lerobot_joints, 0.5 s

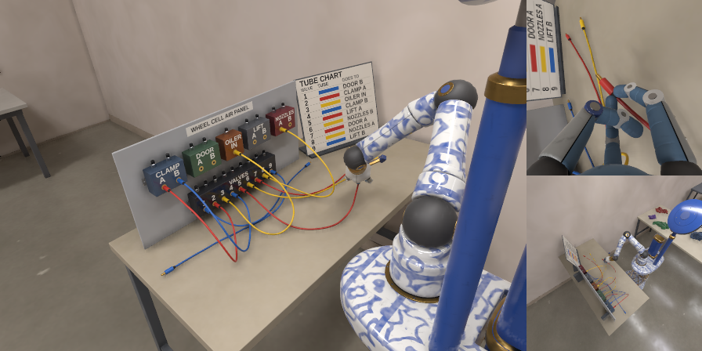R joints 79 54 57 123 55 -60 123, 460 -361 78, 32 -64 -70, -31 63 -71, 14, tips 0 28 100, 12 1 143, -6 -1 141. Torso joints 576. Base. Camera -171 672 814, 65 -57 -51, -70 -71 -9
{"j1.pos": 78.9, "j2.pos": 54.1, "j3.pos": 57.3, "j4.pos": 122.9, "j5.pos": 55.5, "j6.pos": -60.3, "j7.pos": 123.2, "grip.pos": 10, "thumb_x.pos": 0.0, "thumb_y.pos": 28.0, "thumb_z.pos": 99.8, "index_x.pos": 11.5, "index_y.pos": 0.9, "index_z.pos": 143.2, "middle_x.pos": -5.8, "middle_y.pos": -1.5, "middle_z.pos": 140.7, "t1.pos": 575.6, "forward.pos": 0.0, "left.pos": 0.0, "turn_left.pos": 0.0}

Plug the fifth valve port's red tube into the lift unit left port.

{"j1.pos": 83.3, "j2.pos": 45.2, "j3.pos": 65.9, "j4.pos": 140.2, "j5.pos": 56.4, "j6.pos": -52.7, "j7.pos": 119.1, "grip.pos": 0, "thumb_x.pos": 0.0, "thumb_y.pos": 27.8, "thumb_z.pos": 100.4, "index_x.pos": -1.3, "index_y.pos": -1.4, "index_z.pos": 136.7, "middle_x.pos": 8.8, "middle_y.pos": -1.4, "middle_z.pos": 132.7, "t1.pos": 575.8, "forward.pos": 0.1, "left.pos": 0.0, "turn_left.pos": 0.0}
